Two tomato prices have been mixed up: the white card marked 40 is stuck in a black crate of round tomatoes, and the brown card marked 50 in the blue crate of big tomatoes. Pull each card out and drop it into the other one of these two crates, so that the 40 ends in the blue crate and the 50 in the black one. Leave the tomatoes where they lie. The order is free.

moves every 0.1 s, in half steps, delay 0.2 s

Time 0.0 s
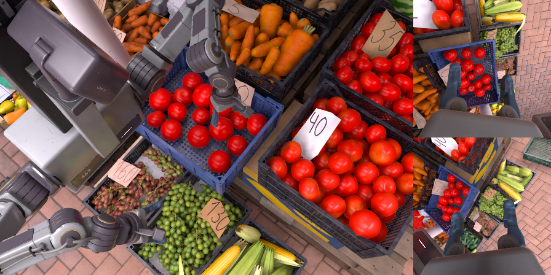C565 R457731297549583528514524404072e374679261 L501742373506599485411499455072e488688436

hold
R500496500 L500496500
R500488500e500488500 L500488500e500488500
R500474500e500474500 L500474500e500474500
R500460500e500458500 L500460500e500460500
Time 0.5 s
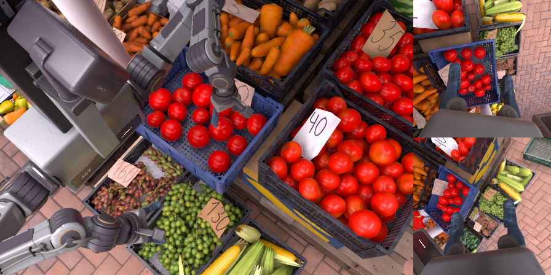C565 R457731297549583528514524404072e374679261 L501742373506599485411499455072e488688436

R500448500e500450500 L500448500e500448500
R500436500e497442503 L500436500e497440500
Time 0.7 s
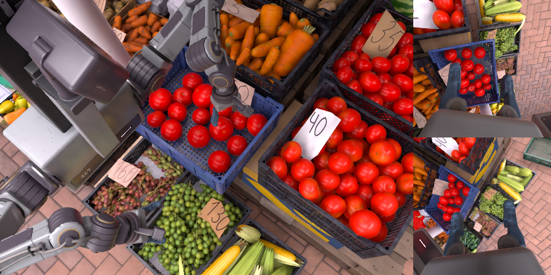C565 R457730297549583528514524404072e374678261 L501740373506599485411499455072e488687436

R500436500e499442501 L500436500e497440500
R500436500e499442501 L500438500e499440499
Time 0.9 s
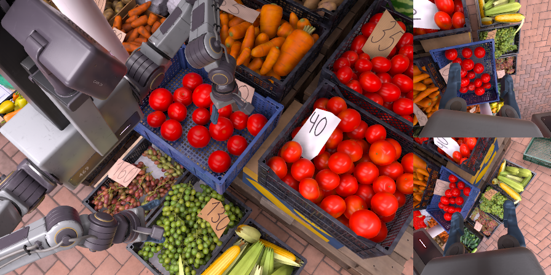C565 R457726297549583528514524404072e374674262 L501736373506599485411499455072e488683436

R500442500e500444500 L500442500e500442500
R500442500e500444500 L500442500e500444500
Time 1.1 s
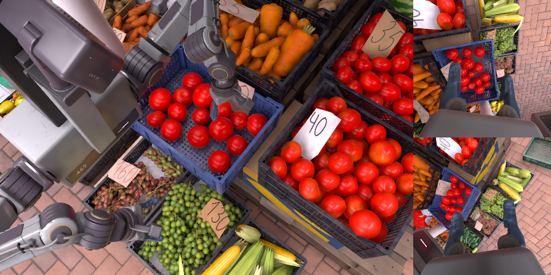C565 R457720297549583527514524404072e374669262 L501731373506599485411498455072e488678436

R500448500e500446500 L500446500e500446500
R500446500e500446500 L500446500e500446500
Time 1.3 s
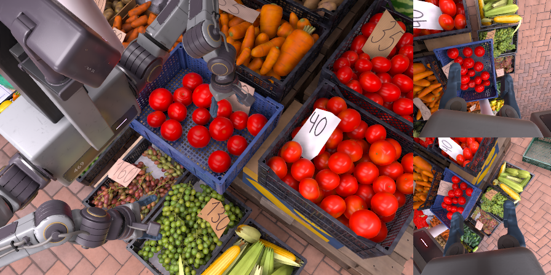C565 R457715297549583527514524404072e374664262 L501726373506599485411499455072e488673436

R500446500e500446500 L500446500e500446500
R500446500e500444500 L500446500e500446500
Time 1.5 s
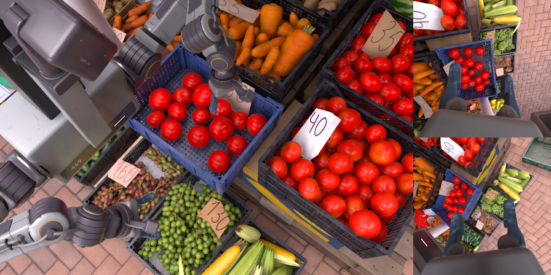C565 R457711297549583528514524404072e374660262 L501721373506599485411499455072e488668436

R500446500e500444500 L500446500e500446500
R500446500e500444500 L500446500e500446500
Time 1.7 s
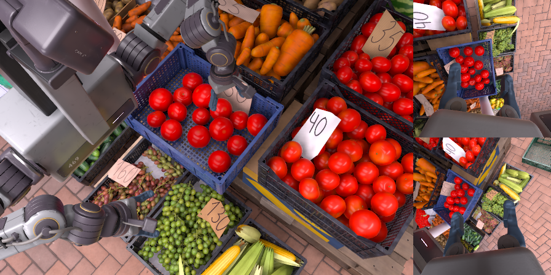C565 R457706297549583528514524404072e374655262 L501717373506599485411499455072e487664436

R500446500e500446500 L500446500e500446500
R500448500e501448499 L500448500e500448500
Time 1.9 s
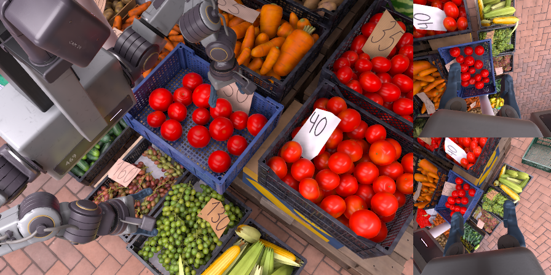C565 R457702297549583528514524404072e373651262 L501712373506599485411499455072e488659436

R500448500e500448500 L500448500e500446500
R500450500e501448499 L500450500e500448500
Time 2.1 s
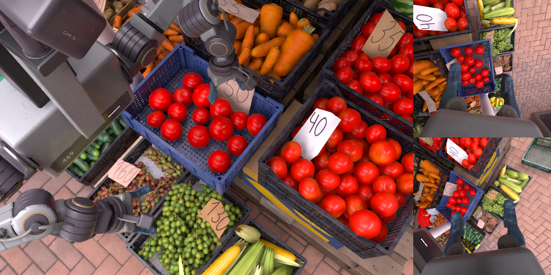C565 R457697297549583528514524404072e373646262 L501708373506599485411499455072e488655436

R500458500e503450497 L500458500e504452501
R500470500e503462497 L500472500e504464501
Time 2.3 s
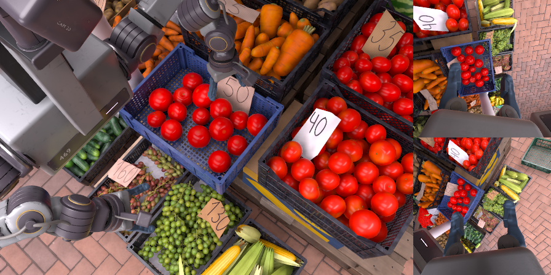C565 R457693297549583528514524404072e374642262 L501703373506599485411499455072e488651436

L500486500
hold
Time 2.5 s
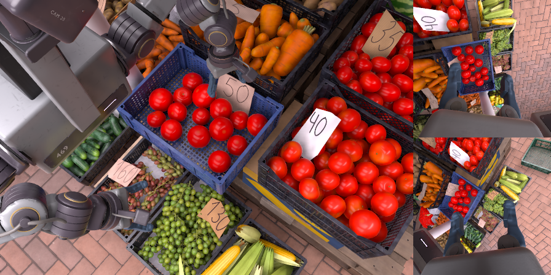C565 R457689297549583528514524404072e374638262 L501699373506599485411499455072e488646436

hold
hold
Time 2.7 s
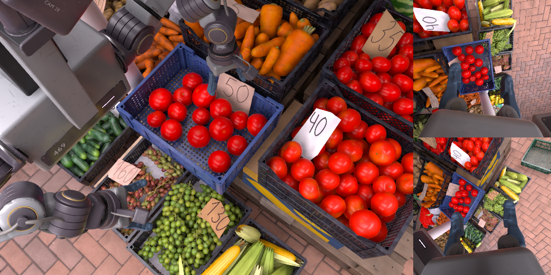C565 R457687297549583528514524404072e374635261 L501698373506599485411499455072e488644436

B500502499
B499508496
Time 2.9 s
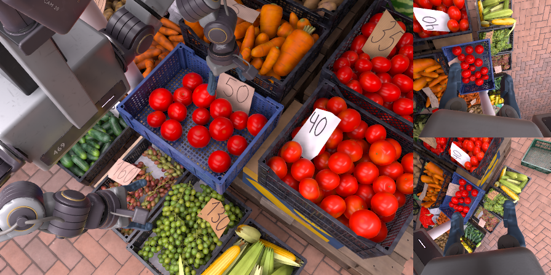C565 R457687297549583528514524404072e374635261 L501698373506599485411499455072e488644436

B497519490
B495531483
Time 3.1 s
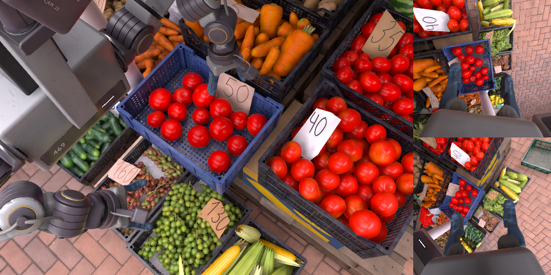C565 R457687297549583527514524404072e374635262 L501698373506599485410499455072e488644436

B493542477
B492551473
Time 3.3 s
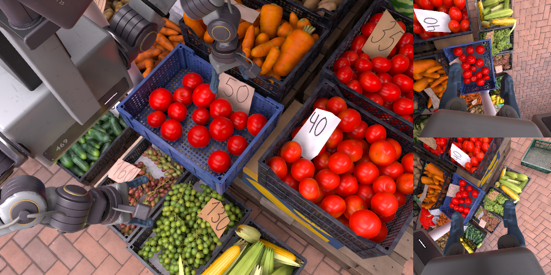C565 R458687298549583527513523404072e374635265 L503698375506599485410498456072e491644437

B492559469
B492564466
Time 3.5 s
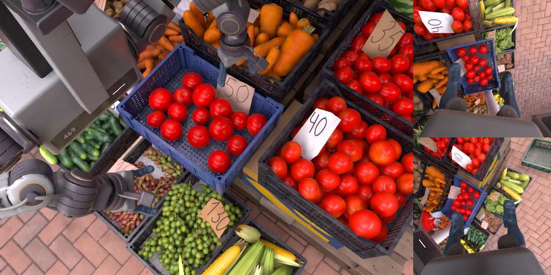C565 R461687306551583525509524403072e375635273 L509698380505599484408499460072e497644442

B491567464
B491568464
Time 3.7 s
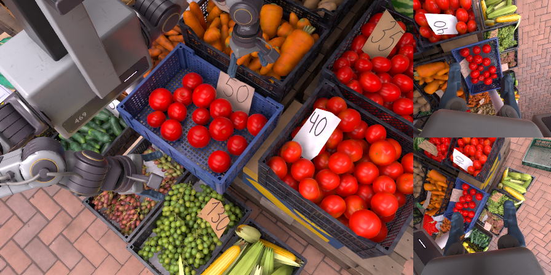C565 R465687314552583522504524403072e378635284 L516698386504599484406499465072e507644448

B491566464
B491563466
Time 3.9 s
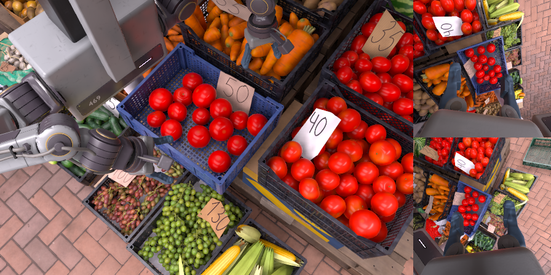C565 R470687323553583520499524403072e381635298 L525698392504599484405499470072e519644454

B492557469
B493550473
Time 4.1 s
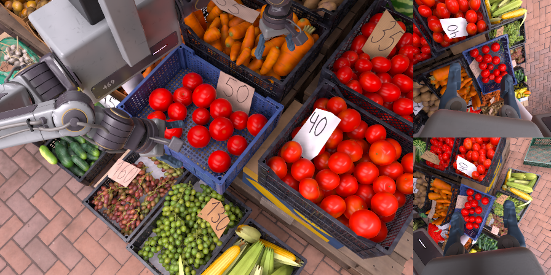C565 R475687332554583517494524403072e385635311 L534698398503599484403499475072e531644460

B494541478
B495531483
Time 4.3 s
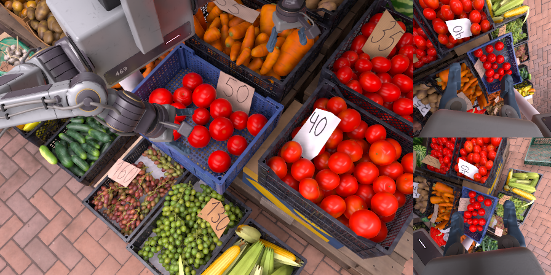C565 R480687339554583515490524403072e389635323 L541698402502599484402499479072e542644465

R499500499 B497520489
hold
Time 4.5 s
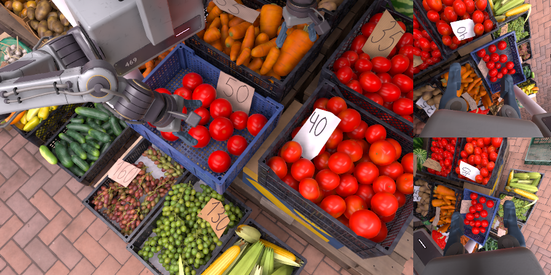C565 R484687343555583513487524404072e393635331 L547698405502599484402499482072e550644468

hold
hold
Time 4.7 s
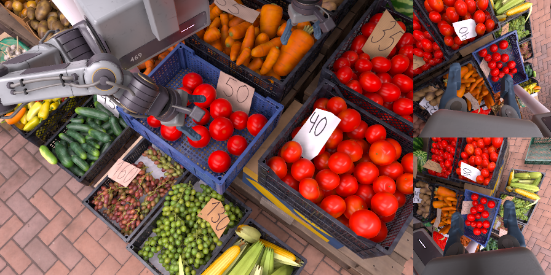C565 R485687346555583512486524404072e395635335 L549698406501599484401499483072e554644469

hold
hold
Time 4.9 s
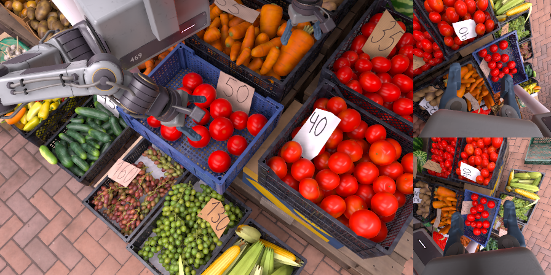C565 R485687345555583512486523404072e395635336 L549698406501599484401498483072e555644469

hold
hold
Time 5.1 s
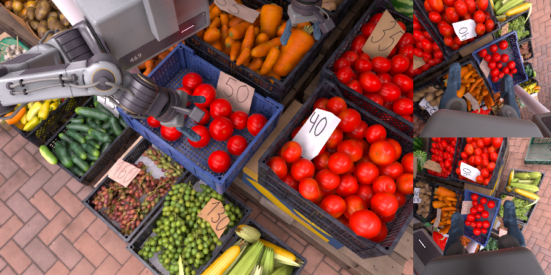C565 R485687345555583512486524404072e395635335 L549698406501599484401499483072e555644469

L506512500499498501478
L516526502496498504500
L531552503491494508500
